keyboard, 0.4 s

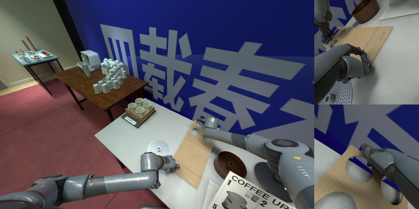R 376 709 528, -8 100 6, 59 -1 81, 0, tips 67 95 79, 27 81 105, 6 85 111, -16 79 106. L 69 699 213, 2 100 0, -92 2 -39, 0, tips 36 -77 94, 30 -110 121, 6 -40 65, -13 -38 60. Base. Camera 708, 0 66 75, 100 0 0

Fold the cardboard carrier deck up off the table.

R> a8 r94 s11 L> index 0 2 0
